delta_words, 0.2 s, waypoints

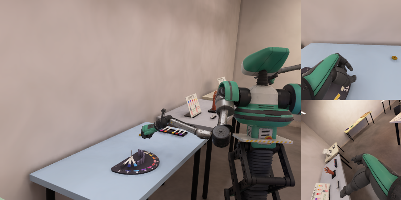R 860 203 1972, -39 34 85, 92 12 37, 96, tips 15 -12 123, 21 106 124, 4 106 125, -13 107 122, -28 104 102. L 0 574 1604, -6 86 51, 100 7 0, 7, tips 15 -31 125, 15 -62 125, 7 -44 74, -10 -40 66, -21 -39 59. Base. Camera 677, 1 20 98, 100 -4 0

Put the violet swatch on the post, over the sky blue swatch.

R right 0 tipaway 0 L right 32 away 60 tipnear 1 cw 5 open 1t500501500i499499501m500500500r500500500l500500500 B500500500
